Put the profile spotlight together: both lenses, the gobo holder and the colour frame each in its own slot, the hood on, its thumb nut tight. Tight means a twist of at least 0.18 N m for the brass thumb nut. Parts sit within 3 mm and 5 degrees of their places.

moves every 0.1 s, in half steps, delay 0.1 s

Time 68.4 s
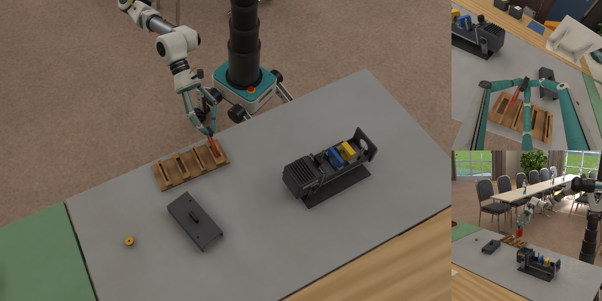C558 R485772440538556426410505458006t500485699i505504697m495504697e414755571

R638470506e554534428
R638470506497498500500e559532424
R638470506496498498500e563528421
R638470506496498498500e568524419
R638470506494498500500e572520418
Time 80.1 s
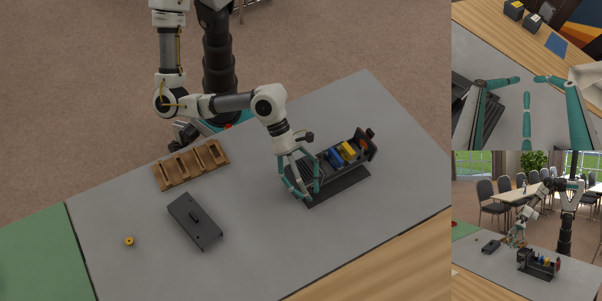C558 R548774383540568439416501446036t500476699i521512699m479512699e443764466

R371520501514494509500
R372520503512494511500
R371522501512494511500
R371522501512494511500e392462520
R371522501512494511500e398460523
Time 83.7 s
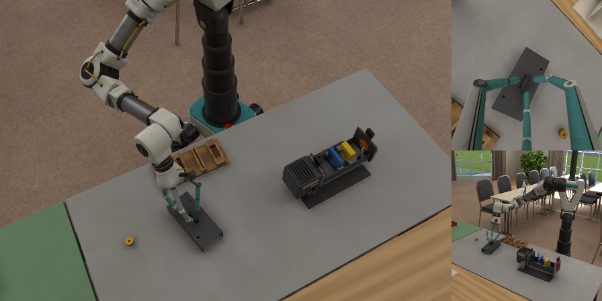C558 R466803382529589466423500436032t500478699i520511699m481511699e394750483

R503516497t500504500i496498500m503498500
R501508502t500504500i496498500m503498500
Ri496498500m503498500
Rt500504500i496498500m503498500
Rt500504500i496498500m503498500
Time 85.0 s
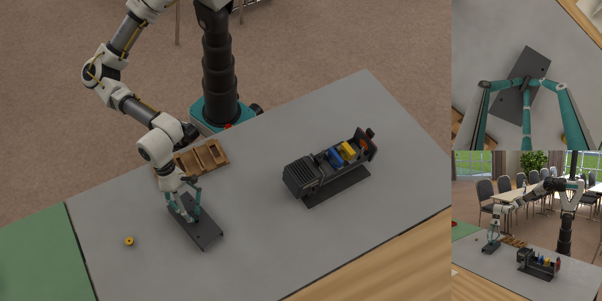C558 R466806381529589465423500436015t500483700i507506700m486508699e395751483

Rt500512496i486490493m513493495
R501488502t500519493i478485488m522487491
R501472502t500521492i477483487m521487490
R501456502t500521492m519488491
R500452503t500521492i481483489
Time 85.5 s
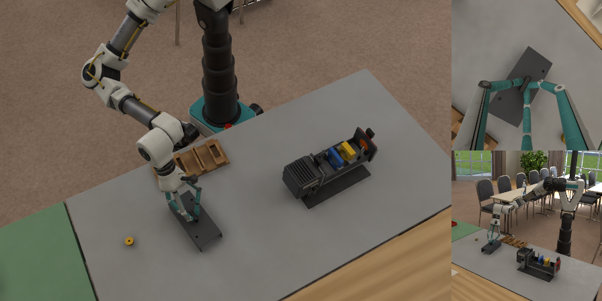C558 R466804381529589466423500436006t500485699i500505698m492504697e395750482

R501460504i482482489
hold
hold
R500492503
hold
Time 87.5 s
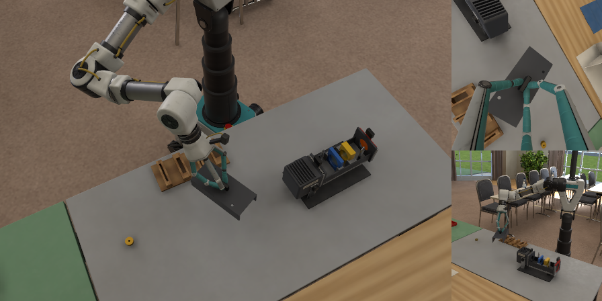C558 R496769392536590478451499413006t500485699i501505698m493504697e399726459

R617470546500456500500e560476444
R613470544500458500500e581518453
R619470545500458500500e603548457
R625468545500456500500
R627468548500456500500
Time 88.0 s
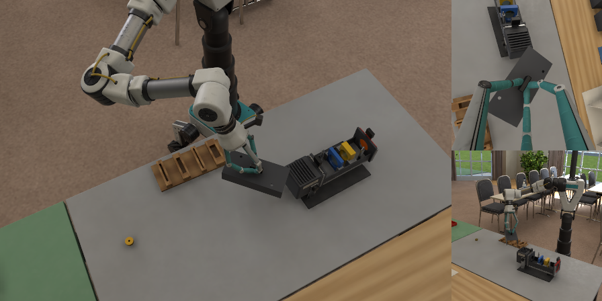C558 R521764402540591490479498402005t500485699i501504698m493504697e417728448

R627466548498454501500
R626466549498454501500
R626466549497456500500t499521492i485477489
R626468549497456500500
R626468549497456500500
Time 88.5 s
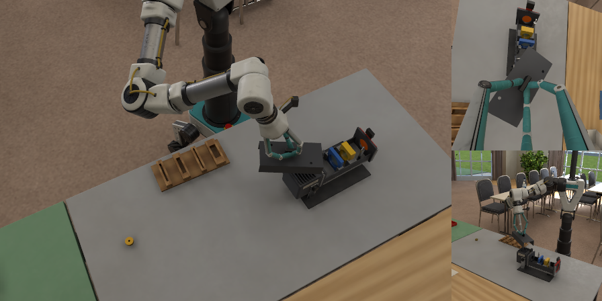C558 R548758413540591503512498401005t500485699i501504698m493504697e445732442

R627468548498456501500
R627466548498456501500
R627470548496456501500
R626474549496456501500
R612502546497462500500t499522492i486477489
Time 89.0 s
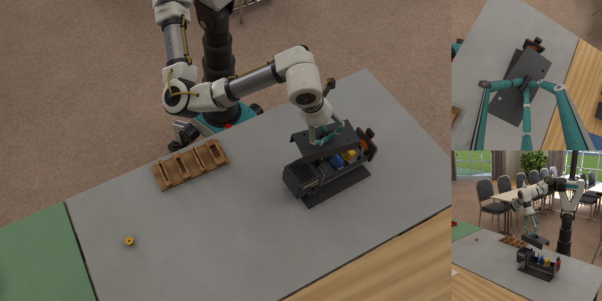C558 R574753423536592514543497410005t500485699i501504699m494504697e474728441

R592532539497468500500
R559566525497478500500
R532582515
R511580506
R501564504
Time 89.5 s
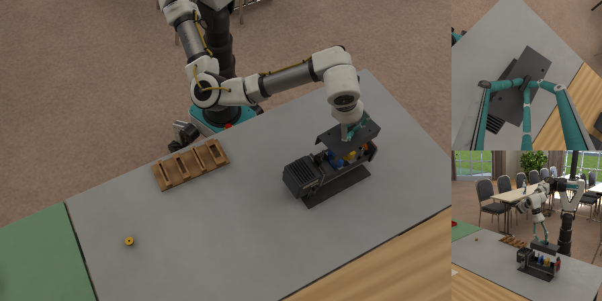C558 R589763429532593520560496420005t500485699i502504699m494504697e485730445

R498538504
hold
hold
hold
R500496503
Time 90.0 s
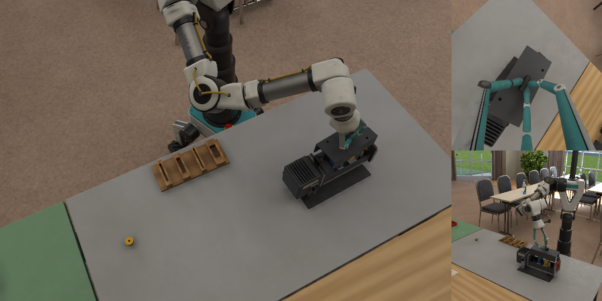C558 R589770429533592519559496420005t500485699i502504699m494504697e484733446

hold
R500496503500502500500
R498496501501508502500t499522492i487476489
R500496500503514503500
R499494498503516503500
R500494500501514504500
R498494501
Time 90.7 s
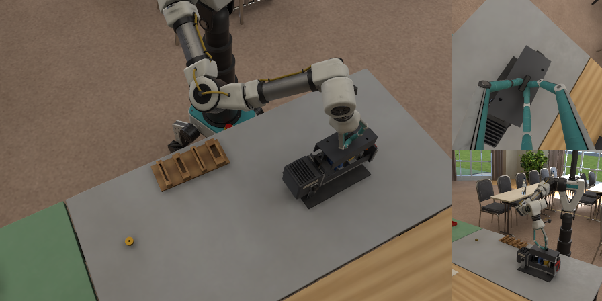C558 R590770428533593518553498416005t500485699i502503699m494504697e484733446

hold
hold
hold
R500496503502502499500
R500498503503506500500t499522491
R498504501t499522491
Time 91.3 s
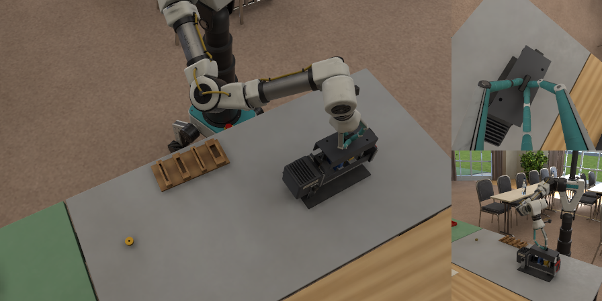C558 R590770428533593518551498414005t500485699i502503699m494504697e484733446

R498510501t499523491
R498512504t499523492
R498514504
R501510504t499523492
R504506505t499523492
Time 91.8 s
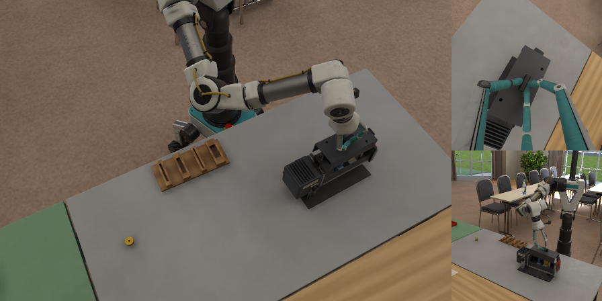C558 R589773428533593518549499413005t500484699i502503699m495504697e484735447

R505502506t499523492
R507500508t499523492
R502498506500500497500t499523492
R500498503502500496500t499523492
R496502501503500495500t499523492i487477490
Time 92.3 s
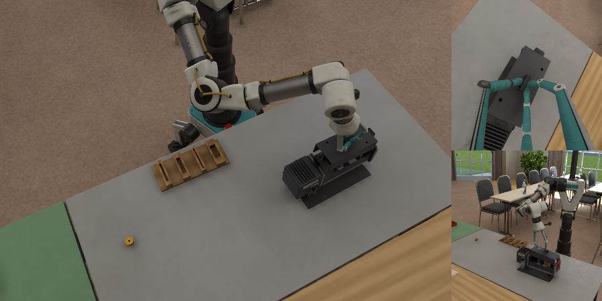C558 R590774429533593518549499413005t500484699i502503699m495503697e484735447

R493506501503500492500t499523492
R492510499505500490500t499523492
R492514499505500490500t499523491
R493516498t499523491
R494522500502500496500t499523491
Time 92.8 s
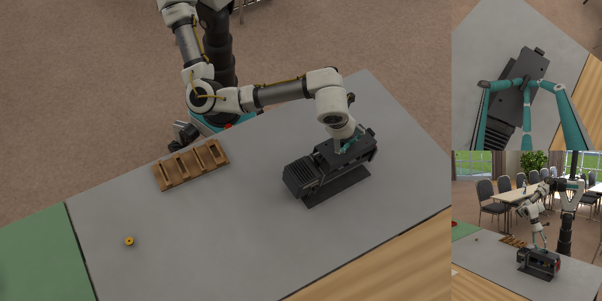C558 R589776428539590521549499413005t500484699i503503699m495503697e480738448

R494520502t499523492
R495518504t499523492
R498512501t499523492
R502508499t499523491
R501504502t499523491
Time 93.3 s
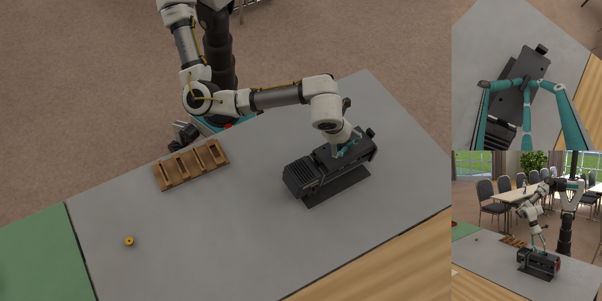C558 R589781428540589521549499413005t500484699i503503699m495503696e478740448

R500504506t499523491
R498504507t499523492
R498504504t499523492
Rt499523492
R500500503t499523491
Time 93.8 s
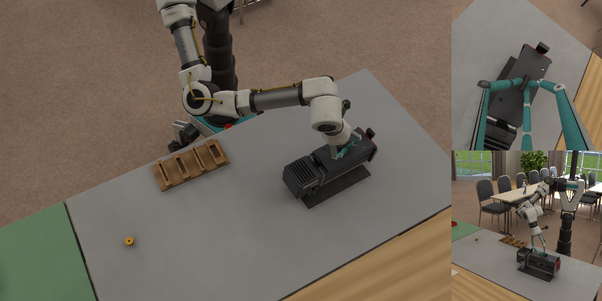C558 R589782428540589521549499413005t500484699i503503699m495504696e478741449

Rt499523491
Rt499523492
Rt499523492
Rt499523492
R498498504t499523491
R498502504t499523492
R498506504t498523492
R500508503t498523492
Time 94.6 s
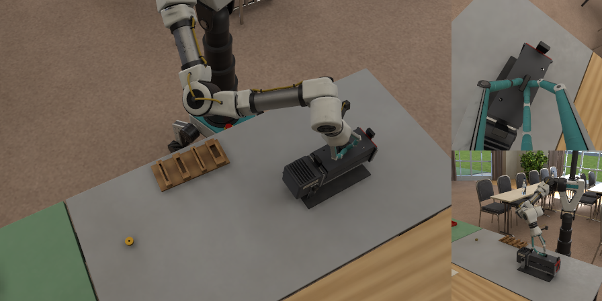C558 R589783428540589521549499413005t500484699i503503699m495504696e478741449

R500508503t499512496i492490495m509495496
R500502503t500500499i499500500m500500501
Rt500499500i501500500m499500500
Rt500498500i502500500m499500500
Rt500498500i502500499m499500499
Rt500498500i502500500m498501500
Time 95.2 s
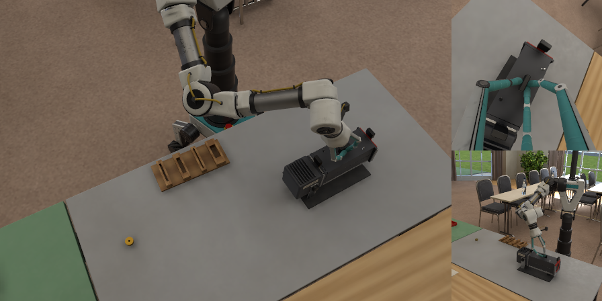C558 R589785428540589521549499413011t500481699i505505699m493505697e478742449

Rt500494500i510504500m492504501
Rt500496501i515507500m490505502
Rt500498501
R500490503t500502500i506503500
R497464503t500503500i500499500m498501501
R492432499
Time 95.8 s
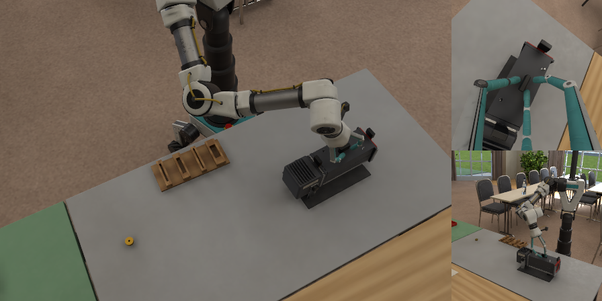C558 R589784428540589521549499413030t500478699i519512699m483510699e478741449

R471406491498500501500
R447400482498498504500m499500500e472454468
R415430470497496505500t500499500
R390468463497494508500i500501500
R374504459497494508500
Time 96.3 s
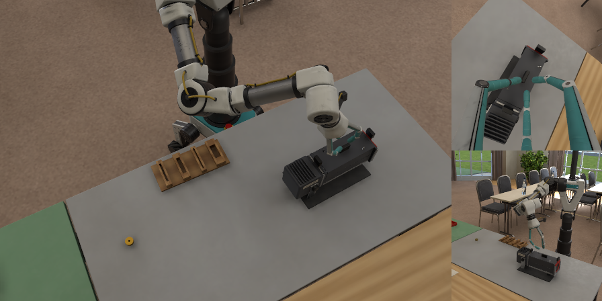C558 R579768424538590520550498413029t500479699i518510699m482511699e470735443

R370520457497494508500i501501500
R370526457495494510500
R370528457495494510500
R370528457495494510500
R370528457495494510500t500499500i501500500m499501500
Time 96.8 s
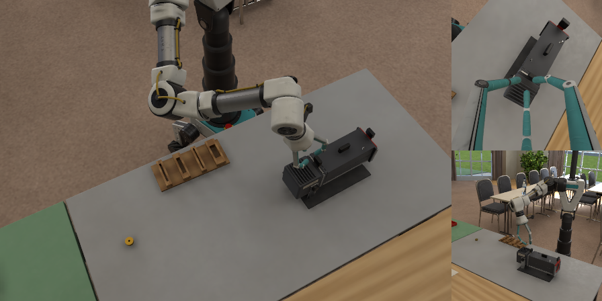C558 R551773414532593519553499416030t500478699i519511699m482511699e449733442

R370528457495494510500
R370528457494494511500
R370528457494494511500
R368526456494494511500t500499500m499500500
R370528457495494510500
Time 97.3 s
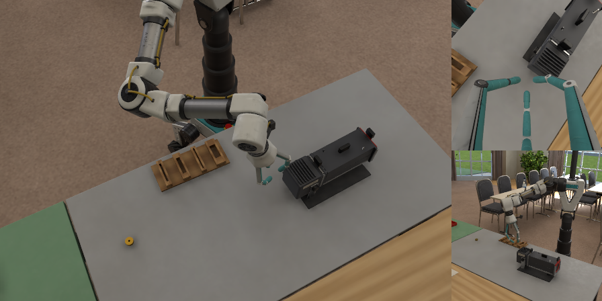C558 R524780404525596516557499418032t500477700i520511699m481511699e429728444

R370528457495494510500
R370528457495494510500
R370526457494494508500t500499500i501501500m499501500
R368526456492494509500
R367528457492494509500
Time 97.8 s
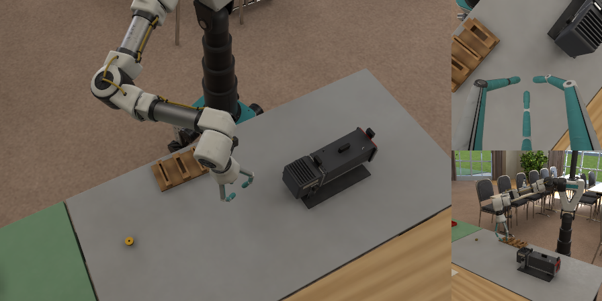C558 R496787394518597513561500420035t500476700i520512699m479512700e413719447

R370528457492494509500
R370528457492494509500i501500500
R370528457494494508500
R368526459494494508500
R368526459492494509500
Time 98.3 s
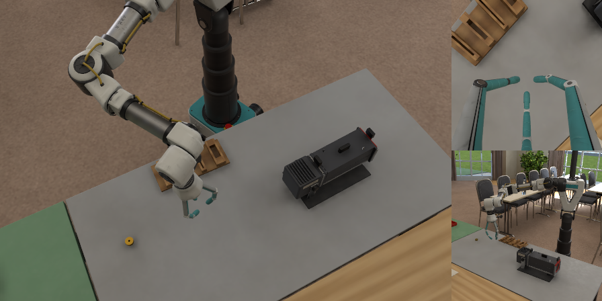C558 R468794384512599509564500423036t500476700i521512699m479512700e402708451

R368526459492494509500t500499500i501501500m499500500
R368528459492494509500
R367528457492494509500
R368528459492494509500
R368526459492494509500t500499500m499501500
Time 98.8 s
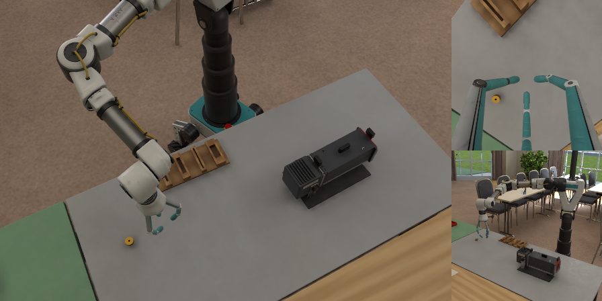C558 R440800374505600505568500426038t500475700i522513699m478512700e399701452

R376528462492494509500
R387528466492496507500
R419532478494498505500
R451532490
R479524500
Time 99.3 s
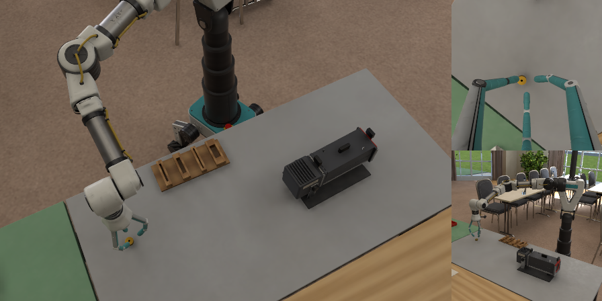C558 R416807365501600501570500428039t500474700i522513699m477513700e400705452

hold
R498500504
hold
hold
hold
hold
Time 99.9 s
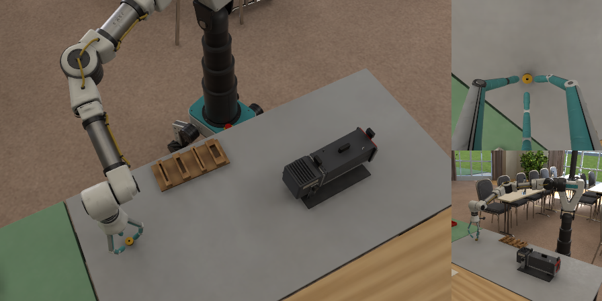C558 R415810365500600500570500428039t500474700i522513699m477513700e400707452

hold
R499494508
hold
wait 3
R499512508498498501500
R502528511t500503500i498499500m503498500
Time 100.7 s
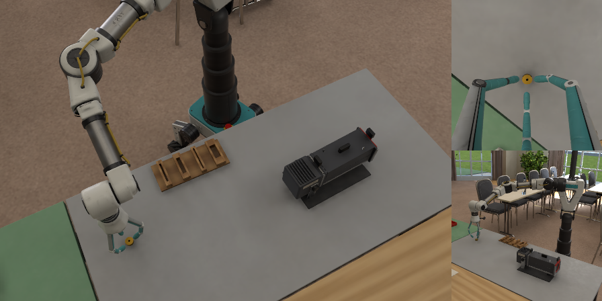C558 R415810365500600500570500428039t500474700i522513699m477513700e400706452

R503538513t500509500i493496500m508496500
R502534509t500502500i498499500m502499500
R501520507t500506498i492495498m508496498
R500508506t500504500i498499500m503498500
Rt500504500i497498500
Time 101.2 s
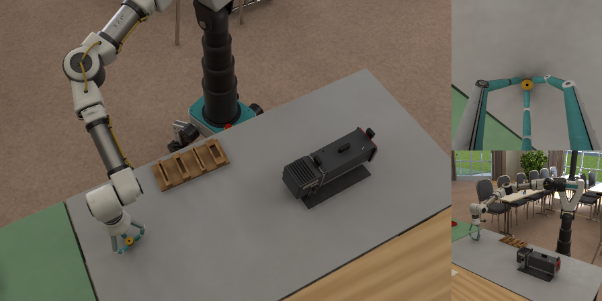C558 R415817366500600500570500429025t500481699i516509699m484510699e400710453

Rt500498501i501501501m500500501
Rt500502498i494496498m506496497
Rt500508497i488493496m512493495
Rt500507497i490494496m510494496
hold
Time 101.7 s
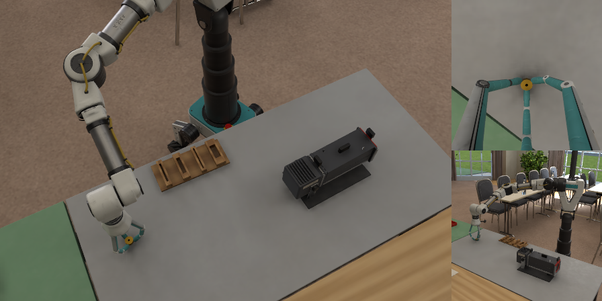C558 R415817366500600500570500429022t500482699i515508699m486508699e400711453

hold
R500478506
R500462506
R498450504
R498452504
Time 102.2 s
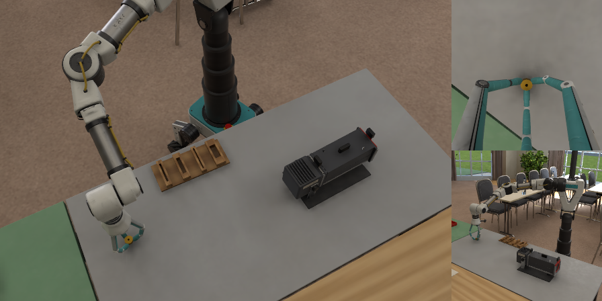C558 R415814366500600500570500429021t500482698i515508698m486508699e399707453

R500468506
hold
hold
hold
R529486515500488500500
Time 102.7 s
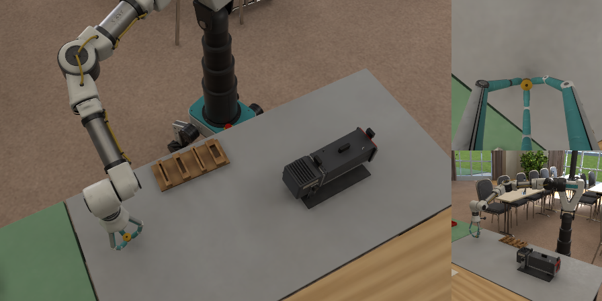C558 R415810366500600500570500429021t500482698i515508698m486508699e399704453

R559478525500478500500
R593468536500464500500
R612464543500458500500
R624462548500452500500
R627462548499452498500
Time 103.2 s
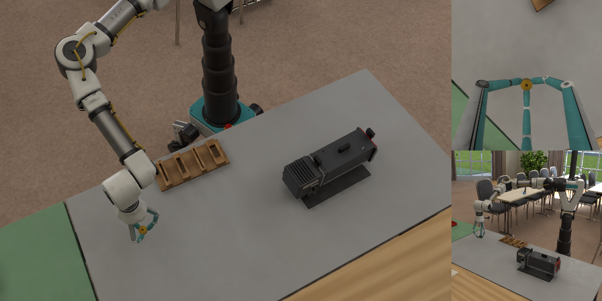C558 R433805372499600500585501448021t500482698i515508698m486508699e398699452

R630462548499450498500
R629462549502450499500
R629462547502450499500e525562492
R629462547502452499500e535564485
R629462547500452500500e544568483
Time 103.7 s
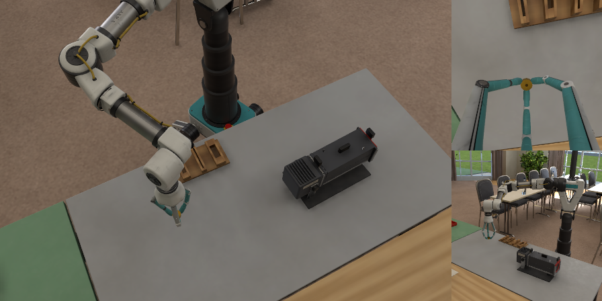C558 R460797382500600500598500481021t500482698i515508698m486508699e401707451

R632462547500450500500
R632462547500450500500
R629462547500450500500
R629462547500452500500
R629462547500452500500
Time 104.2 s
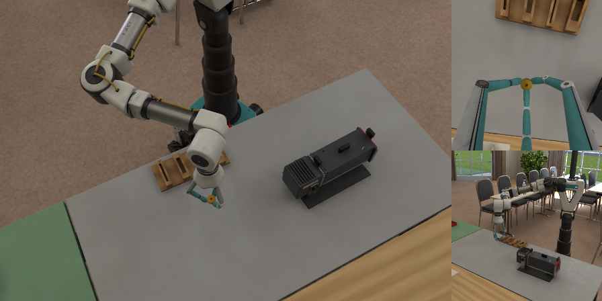C558 R488790391499600500599501517021t500482698i515508698m486508699e414721447

R629464547500452500500
R629462547500450500500
R629462547500450500500
R629462547500450500500e598504475
R629462547500450500500e595484472
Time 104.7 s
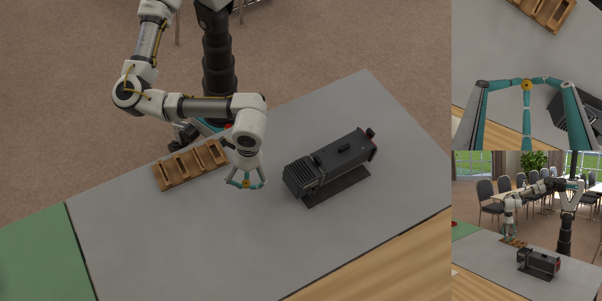C558 R515783400499600500586501551021t500482698i515508698m486508699e435729442

R629462547499452498500e594472474
R629462547500452497500e596470477
R629462547500452497500e600468481
R629462547502450499500e606462484
R629462547499450498500e610460489
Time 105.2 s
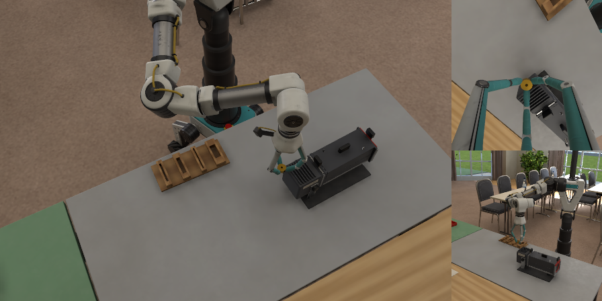C558 R542776410500600500563500578021t500482698i515508698m486508699e457722437

R629462547499450498500e612466497
R629462547499452498500e616468505
R629462547499452498500e617458509
R629462547499452498500e619452515
R627460548499450498500e619452523
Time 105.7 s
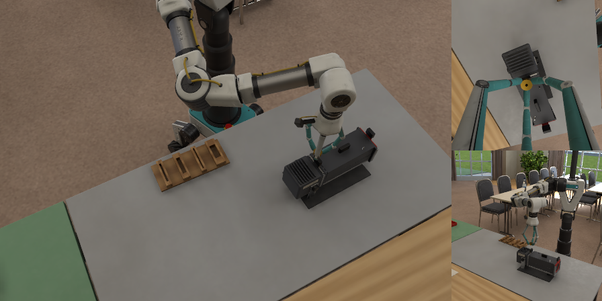C558 R569769419500600500531500595021t500482698i515508698m486508699e481714438

R626462546499450498500
R627464548499450498500
R626472546499452498500
R615498543499456498500
R597530535499464498500i490494497m510495497
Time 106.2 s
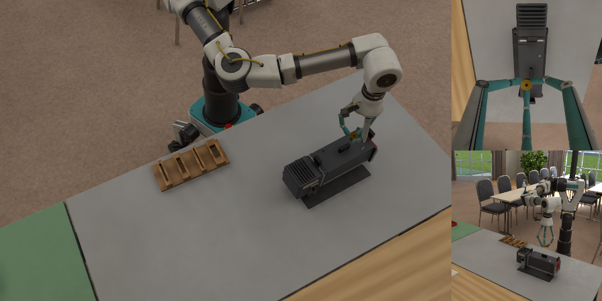C558 R596763428500600500496500600021t500482698i515508698m486508699e507706448

R564564524499476498500t500508498i489493496m512494496
R533584513499486498500t500509498i487492495m513493495
R511582506m513493495
R501564504t500505499i492495497m508496497
R498536504
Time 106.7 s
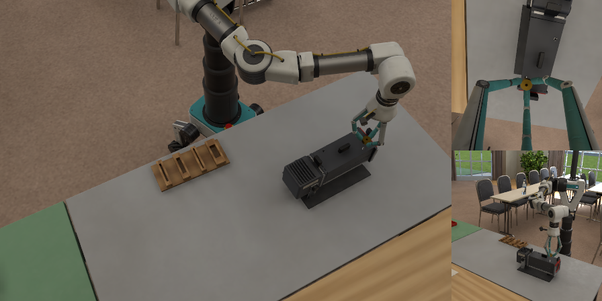C558 R604778431500600500485500599021t500482698i515508698m486508698e515711455

Rt500506499
hold
R500498503
hold
hold
